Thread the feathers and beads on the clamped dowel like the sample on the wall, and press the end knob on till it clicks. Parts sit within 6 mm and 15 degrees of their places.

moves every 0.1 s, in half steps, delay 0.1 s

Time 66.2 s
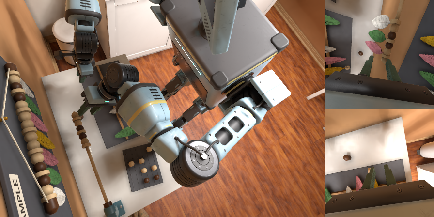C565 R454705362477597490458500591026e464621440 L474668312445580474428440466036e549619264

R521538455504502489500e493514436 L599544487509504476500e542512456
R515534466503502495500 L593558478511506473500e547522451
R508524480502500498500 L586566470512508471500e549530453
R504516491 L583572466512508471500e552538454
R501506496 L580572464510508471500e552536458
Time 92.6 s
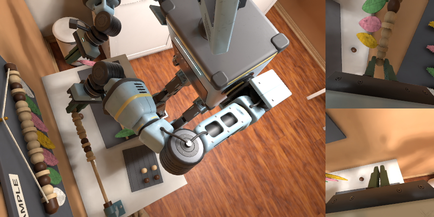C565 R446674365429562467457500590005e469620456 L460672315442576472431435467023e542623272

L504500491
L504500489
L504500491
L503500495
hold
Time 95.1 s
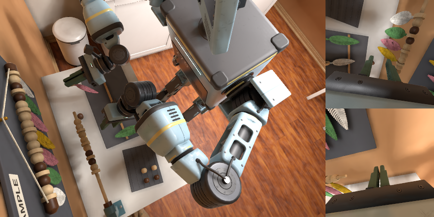C565 R450669336413529459457500590005e463622423 L493675301457588480419452465036e562620252

R516490413487500527500e543458368 L569570440511508473500e563536458
R519492424492500518500e538482400 L567568439511506473500e565532462
R518494441496500509500 L567568441511506473500
R514498462 L565568441511508473500
R510502478500500502500 L567570441510508471500
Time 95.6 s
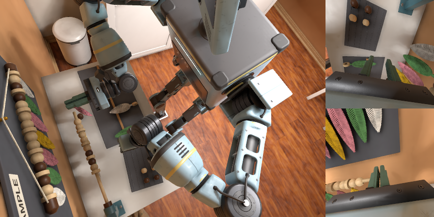C565 R455666315410509457457500590005e471616393 L511694285479597492408478467036e580629241

R506500489 L563564442509508474500
L558562447508506478500
L546556457507504484500
L534548468504502491500
L522534479501500494500
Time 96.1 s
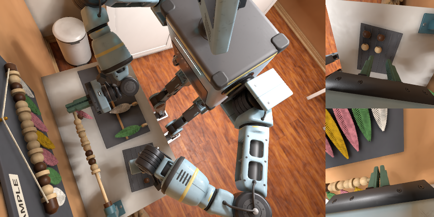C565 R456667313410508457457500590005e473617390 L526710270498600500404499472036e593638236

L510520490500500498500
L503510495
L502504500
hold
L500500500
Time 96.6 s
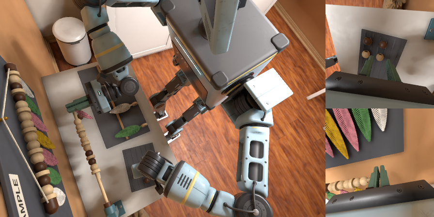C565 R456667313410508457457500590005e473617390 L528715268500600500404500472036e596641236

hold
R502502498
R503502495
R505500493
R504500491
R504500491
R504500491
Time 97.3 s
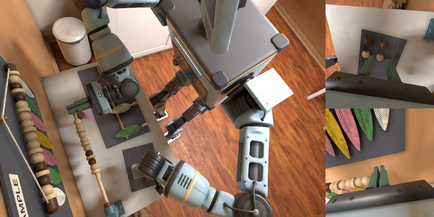C565 R456667312410508457457500590005e473617388 L528715268500600500404500472036e596641236

R504500491
R504500491
R505500493
R502500498
hold
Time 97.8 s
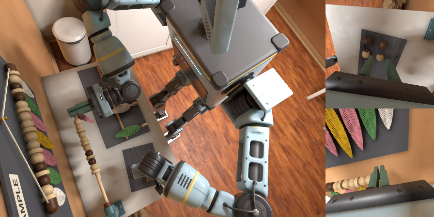C565 R458667309410508457457500590005e474618386 L528715268500600500404500472036e596641236

hold
R503500493 L500510500
R506500489500500500512 L500520500e494502501
R506500491 L500526500
L500526500
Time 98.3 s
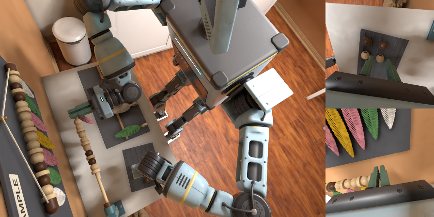C565 R458667308410508457457500590013e475618385 L528718268500600500404500472036e595641236

R500500500 L500522500
L500516500
L500510500
R502500502 L500504500500502500464
R511500506e507486494
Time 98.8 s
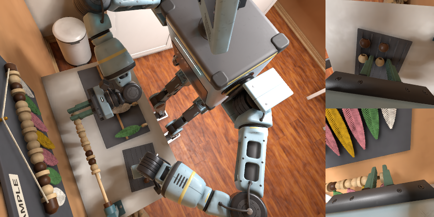C565 R458667308410508457457500590017e475618385 L528722268500600500404500472036e594643236

R524500515500500498500e514476489 L500500500500500500500
R536502533504500491500e503472505
R538504553510500479509e490476531
R521508571513504466500e476474560 Le498494500
R507516582516508458500
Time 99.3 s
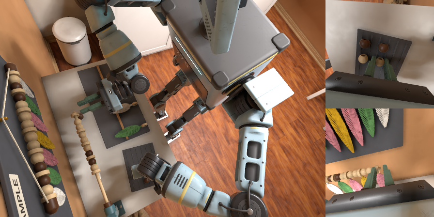C565 R466667316411520458457500590026e476613387 L528722268500600500404500473023e594643236

R500520588513518454500
R498516586509526455500 L500498500
R498522586505536458500 L500488500
R499526584502546461500 L498472500
R501526580500552463500 L495450505
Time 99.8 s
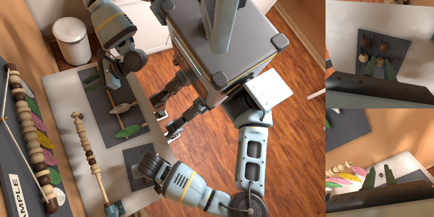C565 R466673340421558481481507598026e468611407 L528720268500600500404500473023e594642236

R500526576499556465500 L488434513499498504500
R500528576497558466500e488518537 L468434533496496511500
R504530577497558466500 L450442554493496516500
R508528576495562468500e495498544 L439450568492496518500
R513530573491566469500e495504546 L435456571492494520500
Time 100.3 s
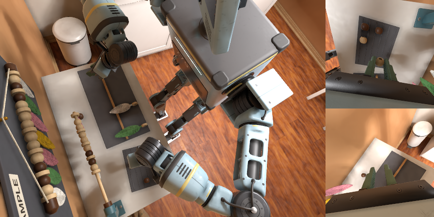C565 R467681362444581515537508593026e465616418 L520704277491600496405490470023e590636237

R522532567488574472500e494522548 L433456571492494522500
R534536562486584474500 L434458573492494522500
R541530549482592483500 L431452572490494522500e428470536
R549534537481596488500 L433456571492494522500e424470547
R554534525482596492500 L435456571492494522500
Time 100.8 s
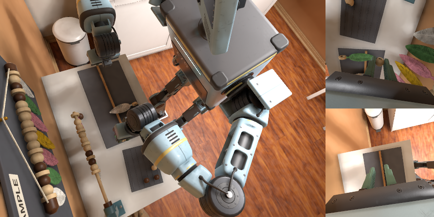C565 R476690378482594530592505539026e463622432 L502692297472595488411469467023e570630245

R557534517482598494500 L435456571492494522500
R559530510485600497500 L433452571490494522500
R559530506489598498500 L433456569490494522500
R555528499492596500500 L422458557492496522500
R552526493494590501500 L415462541492496520500e452482561
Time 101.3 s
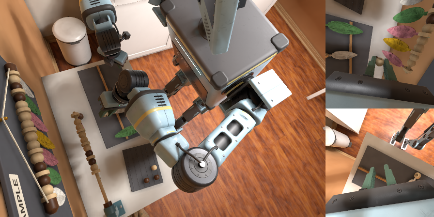C565 R492699381509598519587502450026e463630442 L484680317454586479421449465023e551624261

R543522491496578501500 L408468520492498518500e462484553
R533516491498562500500 L412478498493500516500
R523510493500542500500 L425484483496500511500
R513506495500524500500 L444490475497500507500
R505502497500512500500 L470496476499500504500
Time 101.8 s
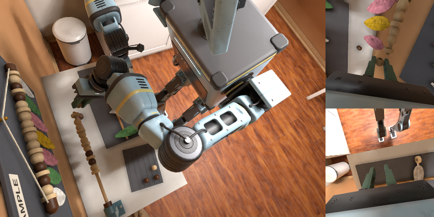C565 R501704379515598508545501411026e463634444 L462672319443578473430437466023e541622274

L490498480
hold
L499500496
L500502500498500500500
hold
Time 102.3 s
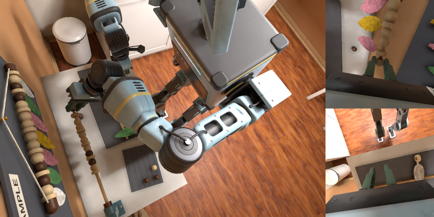C565 R501704379516598508542501409026e463635444 L459672316442577473431436467023e542622273

hold
hold
L502498498
L503498495
L503500493
L505500493
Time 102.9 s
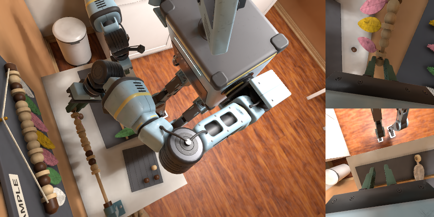C565 R501704379516598508542501409026e463635444 L459672315442577472431436467023e542622273

L504500491
L504500491
L504500489500500500500
L504500491
hold
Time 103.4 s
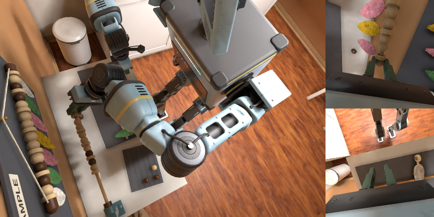C565 R501704379516598508542501409026e463635444 L460672313442577472431436467023e543622271

hold
L500500500
hold
L502500498
L504500491
L507500484
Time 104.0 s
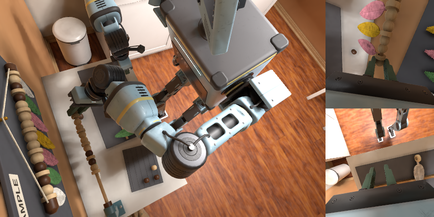C565 R501704379516598508542501409026e463635444 L461672312442577473431436467023e544622270

L507500484
L506500489500500500513
hold
hold
hold
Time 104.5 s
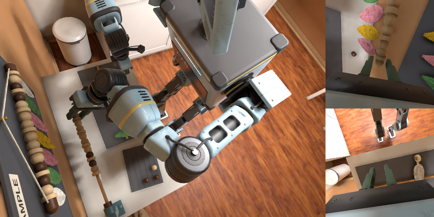C565 R501704379516598508542501409026e463635444 L462672309442577473431436467036e546622267

L502498500
L509490504
L520482508
L548478512503500495500
R502500498 L575484515506500489500
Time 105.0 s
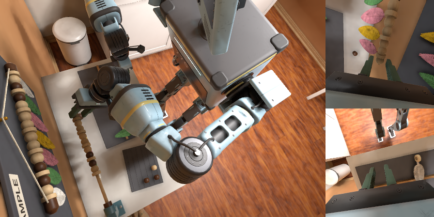C565 R501704379516598508542501409026e463635444 L466669310442577473430436467036e547621267

R506502489 L594502500507500484500e537488463
R513504475 L601522483510502479500e549500451
R525506452 L593542458510504478500e559512442
R536508429 L581554440509506476500
R543508415e495504389 L573558431511506475500
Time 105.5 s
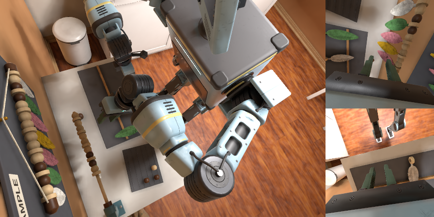C565 R505705371516598508542501409026e462635436 L490674305455587480420451465036e558620256

R546510410e504506385 L567558429509506476500
R549510406e513508381 L564558427509506476500
R549510406e521512387 L564558427510506478500
R549510406e527514396 L564560427510506478500
R549510404e534512401 L564556427508506478500
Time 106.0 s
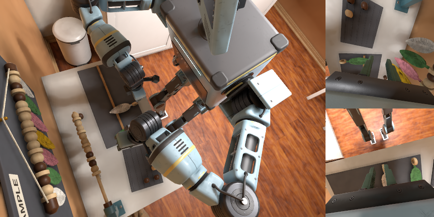C565 R518708345515599508542501409026e464637405 L508690285475596490410473467036e578629242

R544514411e540516410 L565556429508506478500
R542516418e541516422 L565556429510506478500
R533522436 L559556432508506478500
R523526454 L555554439506506480500
R512524471498500498500 L545548452505504487500
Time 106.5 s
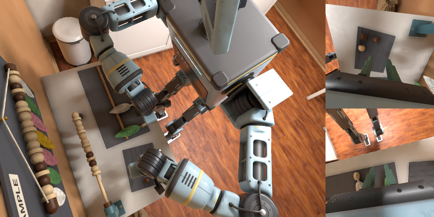C565 R529713324515599508542501409026e475641381 L525706266495600498404494471036e596636236

R507518484 L531542465502502491500
L518532478
R500502500 L510520488
L505510495500500500500
hold
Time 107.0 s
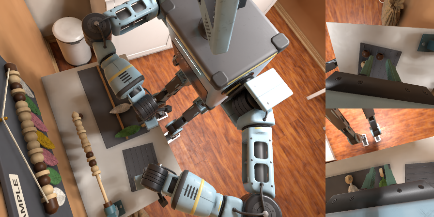C565 R530716320516598507542500409026e477644377 L531715258500600500404500472036e602640235

hold
hold
R500510500 L498508500
R500522500 L496518501
R500530500 L498526500
R500528498 L498526498
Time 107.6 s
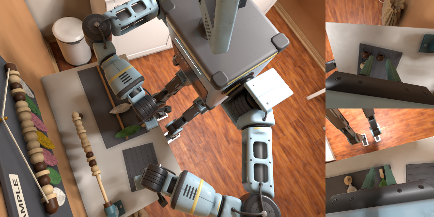C565 R530718321516598507542500409026e477646377 L531717258500600500404500473036e601641235

R500524498 L500522500
R500518500 L500514500
R500510500 L500508500
R500504500500500500474 L500504500500500500464
hold
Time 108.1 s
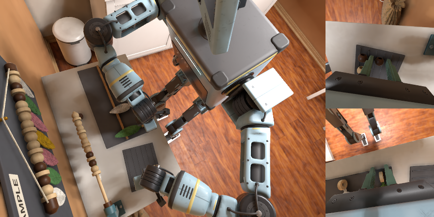C565 R530724320516598507542500409026e478649377 L530722258500600500404500472036e600643235

hold
hold
R500498500
R500488500
R500472500
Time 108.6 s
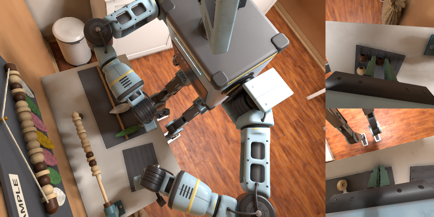C565 R530724320516598507542500409006e478649377 L530722258500600500404500472023e600643235

R499448504500496500500
R494432511500488500500
R484438530502464500500
R472456551502438500500 L500498500
R463474567502420500500 L500488500
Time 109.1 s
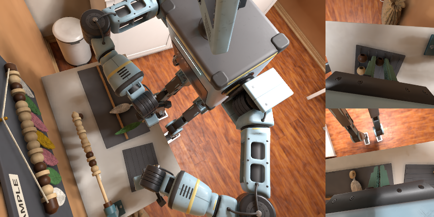C565 R529710324515598510554500416005e476641379 L530722258500600500404500472023e600643235

R456484573502410500500 L498470500
R454488571504404499500e478478540 L493446508498500502500e502472500
R449488568504402499500e480476541 L485428517499498504500
R442488562504402501500e479476545 L466432542496496509500
R432490555502404502500e478478552 L445446567493496516500
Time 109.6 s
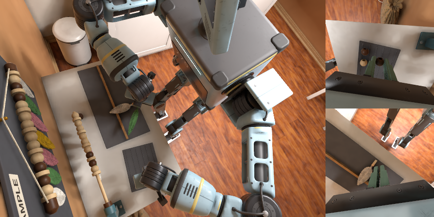C565 R517705342503598521599501483005e469636391 L529711260498600499404498472023e601638235

R420490546503404503500e481476555 L435456579492496520500
R409490536505402503500e482476561 L434456582492494520500
R407488526505402505500e485476563 L432456582492494522500
R405490522504402507500e486478568 L432460582492494522500
R404484518502404512500e488474578 L435458581492494520500
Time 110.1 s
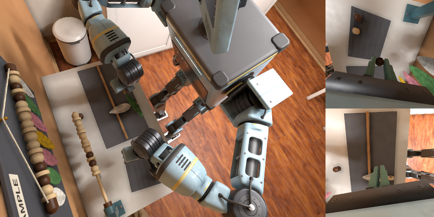C565 R495702354481597518573501568005e464630407 L513698281481598492408479468023e584633239

R401476517503408516500e494474579 L435456581492494520500
R401462517503418524500e499466584 L434456582492496522500
R406454518499428533500 L434460582492496522500
R415442516496442540500 L433454580492494522500
R424440516495454542500 L433458580492494520500
